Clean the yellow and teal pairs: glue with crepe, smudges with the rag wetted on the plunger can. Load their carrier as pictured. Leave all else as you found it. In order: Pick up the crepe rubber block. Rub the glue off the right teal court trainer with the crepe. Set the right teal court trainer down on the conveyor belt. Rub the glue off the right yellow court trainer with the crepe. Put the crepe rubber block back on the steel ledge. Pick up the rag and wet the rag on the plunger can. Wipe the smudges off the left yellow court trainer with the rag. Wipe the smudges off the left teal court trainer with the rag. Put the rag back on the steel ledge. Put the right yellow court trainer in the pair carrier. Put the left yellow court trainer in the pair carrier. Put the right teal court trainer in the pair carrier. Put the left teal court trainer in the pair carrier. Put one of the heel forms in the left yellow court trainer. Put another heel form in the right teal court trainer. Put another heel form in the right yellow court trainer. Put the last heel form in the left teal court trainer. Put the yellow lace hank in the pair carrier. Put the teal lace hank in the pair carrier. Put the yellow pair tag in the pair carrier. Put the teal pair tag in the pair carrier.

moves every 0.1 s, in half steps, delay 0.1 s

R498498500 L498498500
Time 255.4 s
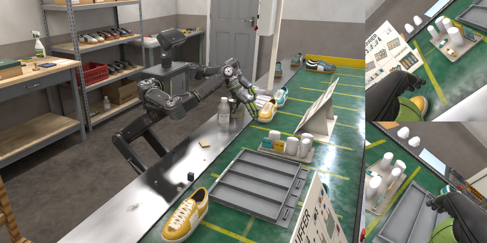C526 R571656578501600500584499445096t515488623i521606624m504606625r487607622l472604602e486639562 L588672672499600500416499555096t515512623i521394624m504394625r487393622l472396602e577653755

R498494500 L498494500
R498484501e500486500 L498484500e500486500
R498470501e500472500 L498470501e500472500
R498458500e502462500 L498456500e500464498
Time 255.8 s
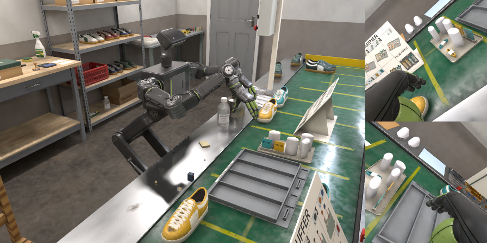C526 R571653578501600500584499445096t515488623i521606624m504606625r487607622l472604602e486636562 L589669672499600500416499555096t515512623i521394624m504394625r487393622l472396602e577650755

R496450499e502456500 L496448499e503458495
R498450500e502456500 L498450500e500456498
R498454500e500458500 L498456501e500458500
R498460500e500462500 L498460501e500460500
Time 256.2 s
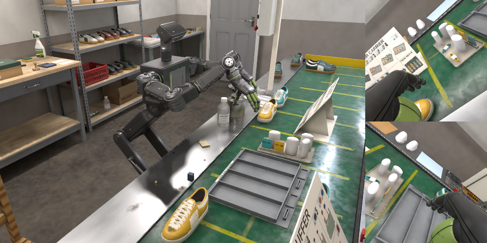C526 R571643578501600500584499445096t515488623i521606624m504606625r487607622l472604602e487627562 L589659672499600500416499555096t515512623i521394624m504394625r487393622l472396602e577641754

R496462501e500466500 L496462499e500464498
R496458501e500462500 L496458499e500462498
R498454500e500456500 L498456500e500458500
R498458500e500458500 L498458501e500460500
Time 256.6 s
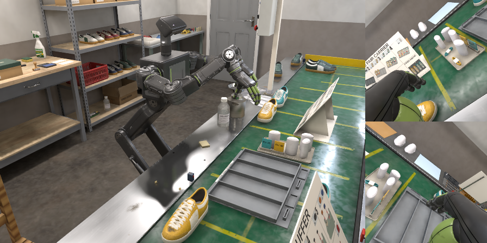C526 R571634578501600500584499445096t515488623i521606624m504606625r487607622l472604602e487618562 L588651671499600500416499555096t515512623i521394624m504394625r487393622l472396602e577632754

R496462501e500464500 L498460501e500464498
R496464501e500468500 L496462499e500466498
R498460500e500462500 L496460499e500460498
R498460500e500462500 L498460500e500462500
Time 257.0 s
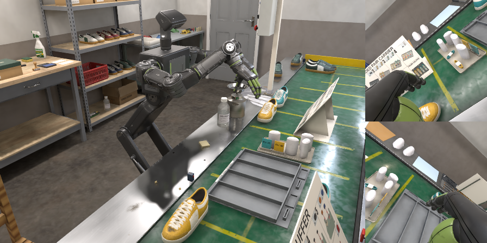C526 R571626578501600500584499445096t515488623i521606624m504606625r487607622l472604602e487610562 L588642671499600500416499555096t515512623i521394624m504394625r487393622l472396602e577624754

R496468499e500466500 L498466500e498464501
R496478501e498476500 L498478500e497472503
hold
hold
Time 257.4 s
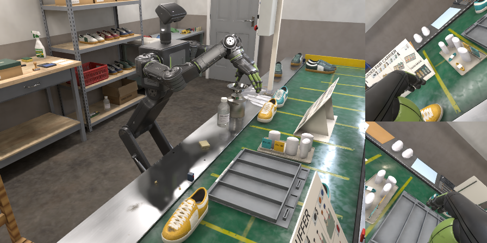C526 R571622578501600500584499445096t515488623i521606624m504606625r487607622l472604602e486605562 L589638671499600500416499555096t515512623i521394624m504394625r487393622l472396602e577618755

R498498500 L496498501
hold
hold
hold
R499498504502500499500
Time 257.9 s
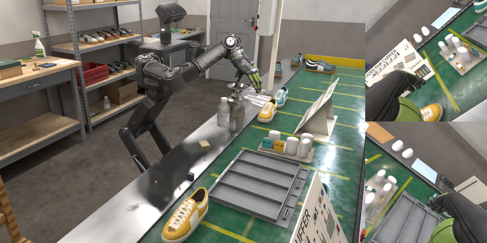C526 R571622578500600500584499445096t515488623i521606624m504606625r487607622l472604602e486605562 L588638672499600500416499555096t515512623i521394624m504394625r487393622l472396602e577618755

R502502511507500498500
R505506520514500495500e498504500
R509508529520500493500e495502497
R512510536529500492500e497504497 Le500494500
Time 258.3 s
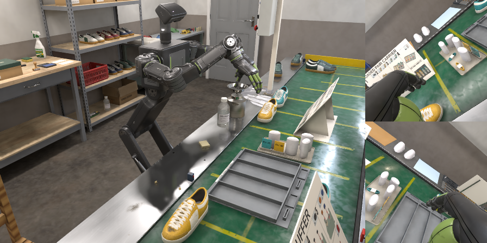C526 R573623581503600507584501445096t515488623i521606624m504606625r487607622l472604602e486606562 L588638672499600500416499555096t515512623i521394624m504394625r487393622l472396602e577618755

R515510547535500490500e496506499
R515514555542502489500e497514497
R516506563550504489500e497512497
R516502570560506492500e493514496
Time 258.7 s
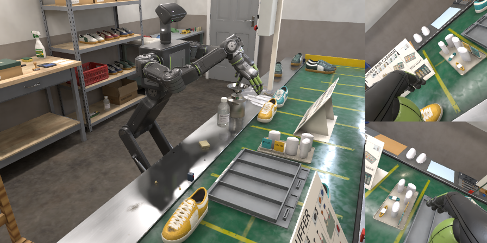C526 R577625593510594534584511446096t515488623i521606624m504606625r487607622l472604602e485607561 L588638672499600500416499555096t515512623i521394624m504394625r487393622l472396602e577618755

R516496572567510494500e493514496
R515484574573514495500e491516496
R515474574583518497500e491518496
R515462567590522501500e491518496
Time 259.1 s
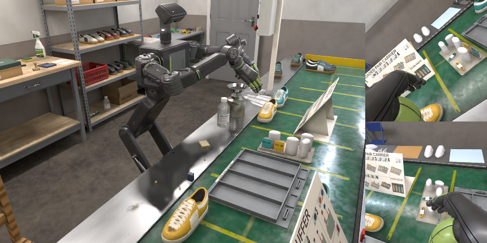C526 R581623611518565574580534451096t515488623i521606624m504606625r487607622l472604602e484610560 L588638671499600500416499555096t515512623i521394624m504394625r487393622l472396602e577618755

R518452554597526507500e491518496
R520444536604528513500e494522499
R524440512610532520500e492524498
R529436489616534524500e490522498
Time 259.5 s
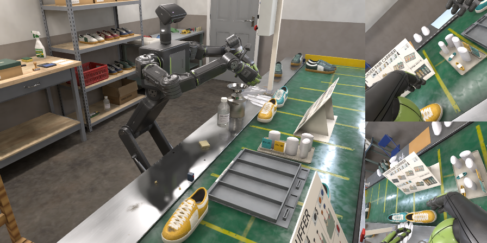C526 R586610622533501594568569475096t515488623i521606624m504606625r487607622l472604602e482614560 L588638672499600500416499555096t515512623i521394624m504394625r487393622l472396602e577618755

R529454472618534531500e490524498
R528462460621530537500e490520498
R522466458623524546500
R518468459624518550500
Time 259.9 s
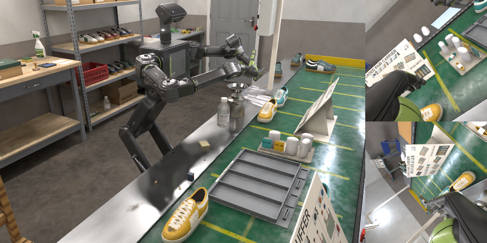C526 R594599613561443555548582532096t515488623i521606624m504606625r487607622l472604602e480618559 L588638672499600500416499555096t515512623i521394624m504394625r487393622l472396602e577618755

R514478460625514553500
R514500458629512556500
R515520456628512558500
R512536460626512557500
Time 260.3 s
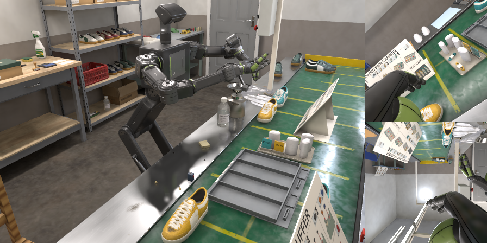C526 R599597602587452491529536589096t515488623i521606624m504606625r487607622l472604602e479619559 L588638672499600500416499555096t515512623i521394624m504394625r487393622l472396602e577618755

R509538455623518554500
R505538454619526551500
R500540457614530548500e506486501
R491546467608532547500e500480498
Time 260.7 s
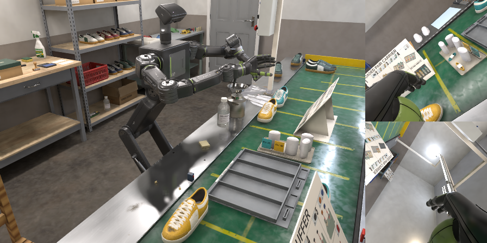C526 R602608591590515459543466583096t515488623i521606624m504606625r487607622l472604602e479617559 L588638671499600500416499555096t515512623i521394624m504394625r487393622l472396602e577618755

R481550475604534546500e502478499
R473558485598536544500e500482498
R466554494591540542500e500482498
R461552501582542543500e506482501
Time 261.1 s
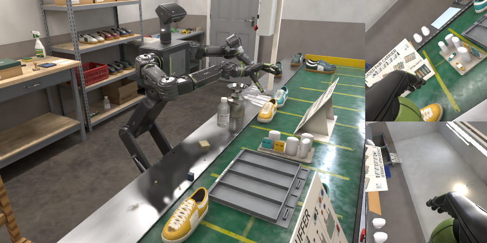C526 R597622586565570472576441529096t515488623i521606624m504606625r487607622l472604602e479613558 L588638672499600500416499555096t515512623i521394624m504394625r487393622l472396602e577618755

R457550506575540541500e504484501
R454544510569540537500e504480501
R452544511561542537500e504482501
R451534515551540535500e504484501
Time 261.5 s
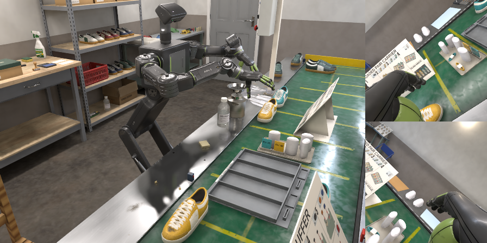C526 R587634589537593502590465475096t515488623i521606624m504606625r487607622l472604602e479610558 L588638672499600500416499555096t515512623i521394624m504394625r487393622l472396602e577618755

R452528513541536533500e502492500
R460528488518526529500
R470528462491516527500
R477524449478508523500e509494504 L498498500
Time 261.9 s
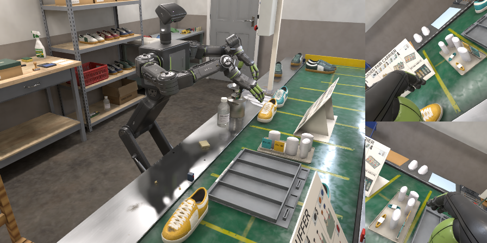C526 R577641589517597516585493448096t515488623i521606624m504606625r487607622l472604602e479608558 L588638672499600500416499555096t515512623i521394624m504394625r487393622l472396602e577618755

R480518456478504522500e509500506
R482512465484504517500e507502504
R485508476489504512500e506498501
R489506485494502509500e505502503
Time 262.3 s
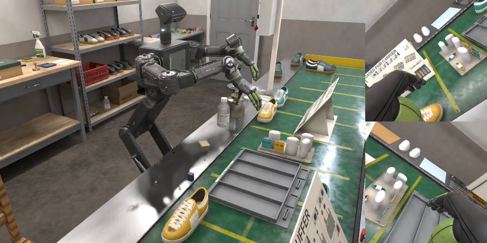C526 R573645579503600502584498445096t515488623i521606624m504606625r487607622l472604602e481608559 L589638671499600500416499555096t515512623i521394624m504394625r487393622l472396602e577618755

R494500492
R497498497498500501500
hold
hold
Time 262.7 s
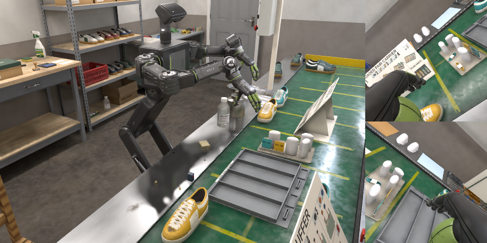C526 R572646578500600499583500445096t515488623i521606624m504606625r487607622l472604602e481608559 L588638671499600500416499555096t515512623i521394624m504394625r487393622l472396602e577618755

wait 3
R496496501
hold
R496496499
R496496499
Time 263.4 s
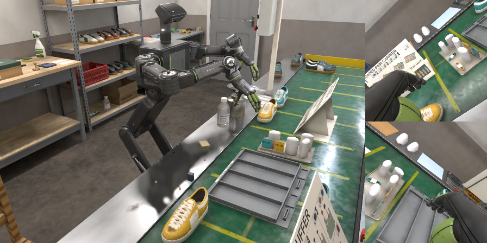C526 R571646578500600499583500445096t515488623i521606624m504606625r487607622l472604602e481608559 L588638672499600500416499555096t515512623i521394624m504394625r487393622l472396602e577618755

hold
R496498501t500504501i500496501m500495500r500495500l500497502
R493504504500492498500t500512501i500488501m500488500r500488500l500491505
R486510507500482498500i500486501m500488500r500488500
R479516509500474500500t500507500i500495500m500501500r500494500l501495502
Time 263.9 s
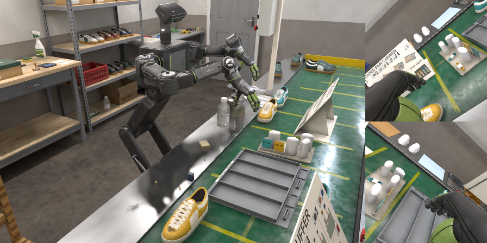C526 R570647579501600499587499450081t515498624i521594626m504596625r488596622l472597606e479609558 L589638672499600500416499555096t515512623i521394624m504394625r487393622l472396602e577618755

R475520510500468500500t500511501i500496500m500497500r500495500l501495502
R474522512500464500500t500504500i500498500m500496500l500499500
R472524512500464500500m500495500l500498501
R472524514500464498500t500501500m500499500
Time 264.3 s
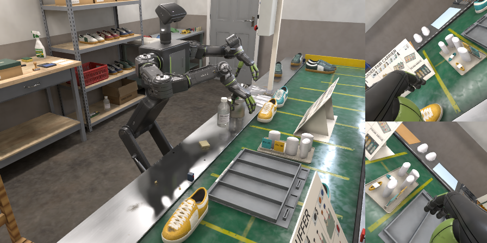C526 R565652581500600499596500474072t515505625i521591626m504593625r488591622l472594607e472612555 L588638671499600500416499555096t515512623i521394624m504394625r487393622l472396602e577618755

R474524514500464498500t500499500m500498500
R474522512500464498500
R474522512500464500500m500498500e475506494
R474522512500464500500e475504494
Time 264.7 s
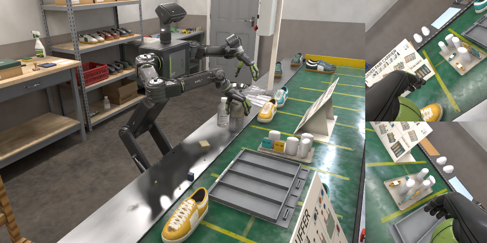C526 R560658584501600500600499501072t515504625i521591626m504591625r488591622l472593608e465615553 L588638671499600500416499555096t515512623i521394624m504394625r487393622l472396602e577618755

R474522514500464500500
R474524514500464498500
R474524512500464498500
R474522512500464500500
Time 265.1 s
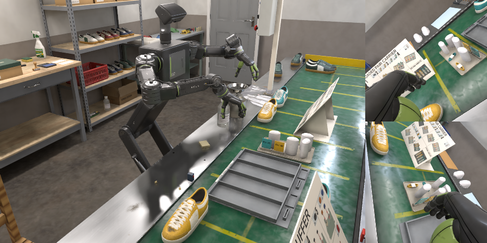C526 R555663587501600500596499528072t515504625i521591626m504591625r488591622l472593608e460617552 L588638671499600500416499555096t515512623i521394624m504394625r487393622l472396602e577618755

R474522512498464500500
R474522514498464500500
R474524514500464500500
R474524512500464500500
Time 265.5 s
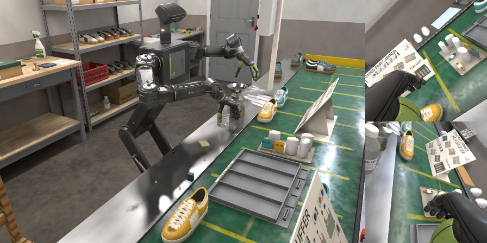C526 R549669590501600500585499553072t515504625i521591626m504591625r488591622l472593608e458620552 L588638671499600500416499555096t515512623i521394624m504394625r487393622l472396602e577618755

R474524512500464500500
R474524514500464500500
R476524515500464500500e501510502
R476524515500464500500e503508503
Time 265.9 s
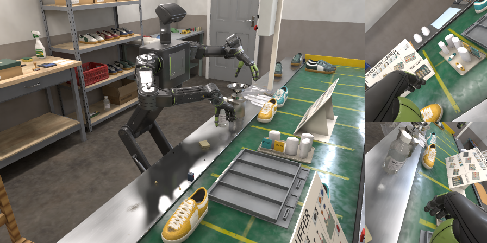C526 R544674592501600500567499574072t515504625i521591626m504591625r488591622l472593608e457623553 L588638671499600500416499555096t515512623i521394624m504394625r487393622l472396602e577618755

R474524514500464500500e505510503
R474524514498464500500
R474524512498464500500
R474524514500464500500
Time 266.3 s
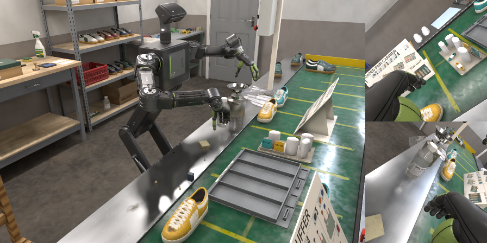C526 R539680595501600500545500589072t515504625i521591626m504591625r488591622l472593608e458626554 L588638671499600500416499555096t515512623i521394624m504394625r487393622l472396602e577618755

R474524514500464500500
R476524515500464500500
R476524515498464500500
R474524512498464500500
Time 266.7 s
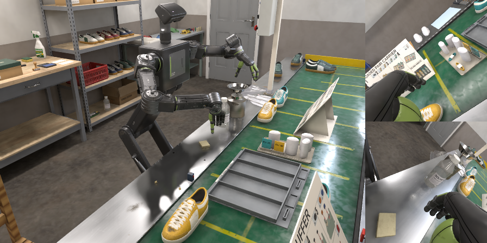C526 R534685598501600500519499598072t515504625i521591626m504591625r488591622l472593608e460629555 L588638671499600500416499555096t515512623i521394624m504394625r487393622l472396602e577618755

R474524512500464500500
R474524514500466500500
R474524514498466500500e517504504
R474524514498464500500
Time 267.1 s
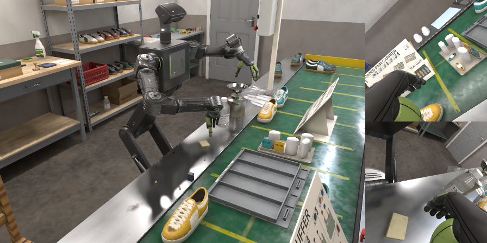C526 R528691601501600500493500600072t515504625i521591626m504591625r488591622l472593608e463631556 L588638671499600500416499555096t515512623i521394624m504394625r487393622l472396602e577618755

R476522513500466500500
R479518511500472502500
R484512508500480500500
R491506504500488500500
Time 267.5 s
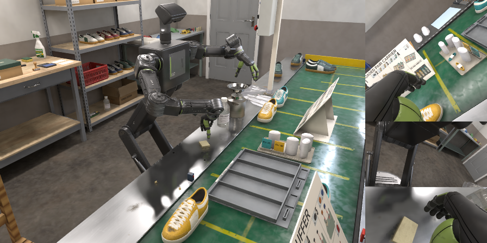C526 R524695603500600501472500596072t515504625i521591626m504591625r488591622l472593608e466633557 L588638671499600500416499555096t515512623i521394624m504394625r487393622l472396602e577618755

hold
hold
hold
R497514497
R495534497498502500500
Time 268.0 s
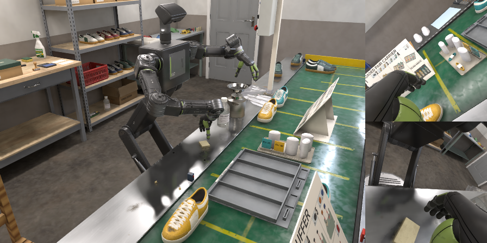C526 R524696603500600500470500595072t515504625i521591626m504591625r488591622l472593608e466633558 L588638671499600500416499555096t515512623i521394624m504394625r487393622l472396602e577618755

R495548497
R497550497
R498546500
R498534501
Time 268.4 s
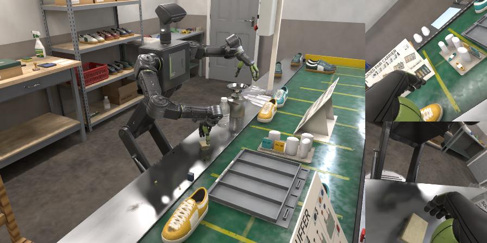C526 R523706603500600500470500596072t515504625i521591626m504591625r488591622l472593608e466638560 L588638671499600500416499555096t515512623i521394624m504394625r487393622l472396602e577618755

R498518501
R498504500
hold
hold
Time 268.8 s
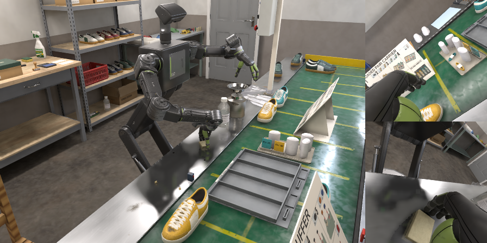C526 R523710603500600500470500595072t515504625i521591626m504591625r488591622l472593608e466639560 L588638671499600500416499555096t515512623i521394624m504394625r487393622l472396602e577618755

Rt500505500i500495500m500494500r500494500l500495501
Rt500511500i500489500m500488500r500488500l500489501
R500500502t500511500i500489500m500488500r500488500l500487501
Rt500505500i500494500m500497500r500495500l500496500
R498500500t500510499i500497499m500499499r500498500l500499500
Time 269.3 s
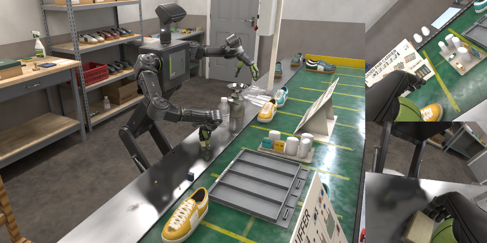C526 R523710603500600500470500595055t515511625i521581626m504581626r488579622l473580609e466639560 L588638671499600500416499555096t515512623i521394624m504394625r487393622l472396602e577618755

Rt501528495i500489499m500495499
Rt503542488i499480497m500489498
Ri499478496m500488497r500493499
Rt503541486i499473494m500482496l500495500
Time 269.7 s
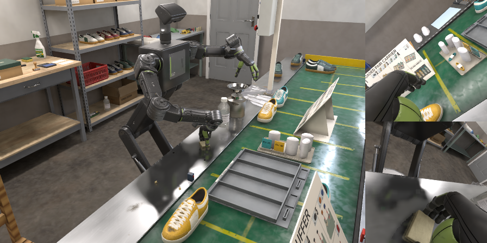C526 R523710602500600500470500596049t516518624i521582625m504582625r487580622l473581609e466639560 L588638671499600500416499555096t515512623i521394624m504394625r487393622l472396602e577618755

Rt503537487r501493499
Rt502534490i500475496m501484497
Rt501530492i500481497m501486497
Rt501525494i500484498m500490498
